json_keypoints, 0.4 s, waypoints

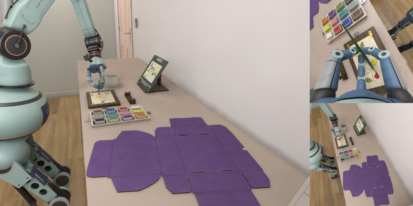R 312 37 84, 0 -65 -76, -48 66 -57, 10, tips 0 -13 146, 10 6 145, -12 7 146. Base. Camera 237 -1127 418, 28 89 -35, 96 -30 0
{"arm": {"points": [312.3, 115.3, 174.6, 319.5, 27.1, 92.1, 305.3, 46.8, 75.2], "thumb": [0.0, -13.2, 146.4], "index": [10.3, 5.9, 145.3], "middle": [-11.5, 6.7, 146.5]}, "base": [0.0, 0.0, 0.000]}

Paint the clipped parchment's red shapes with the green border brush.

{"arm": {"points": [314.2, 117.0, 180.0, 319.1, 32.0, 94.8, 309.5, 45.3, 83.4], "thumb": [0.0, -12.0, 145.8], "index": [6.0, 3.4, 143.0], "middle": [-9.4, 7.5, 145.9]}, "base": [0.0, -0.2, 0.000]}
